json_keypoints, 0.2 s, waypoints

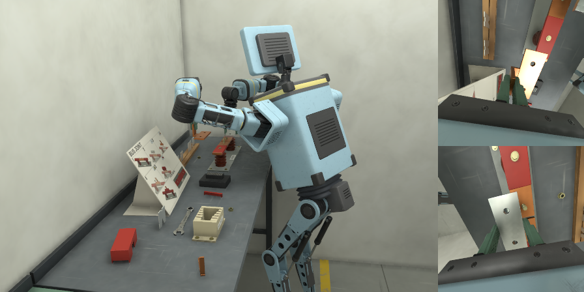R 412 37 158, 0 0 -100, 86 51 0, 49. L 415 303 240, 0 0 -100, -87 -49 0, 8. Base. Camera -1003 1587 724, 67 -68 -29, -72 -69 -4
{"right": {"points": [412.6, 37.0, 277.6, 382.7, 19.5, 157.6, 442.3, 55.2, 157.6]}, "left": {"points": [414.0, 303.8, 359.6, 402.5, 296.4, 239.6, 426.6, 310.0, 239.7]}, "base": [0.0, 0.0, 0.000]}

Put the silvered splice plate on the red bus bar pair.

{"right": {"points": [438.1, 43.2, 277.6, 413.0, 28.4, 157.4, 464.1, 59.0, 157.8]}, "left": {"points": [413.7, 303.5, 362.3, 405.1, 297.7, 242.3, 422.5, 307.5, 242.3]}, "base": [0.0, 0.1, 0.000]}
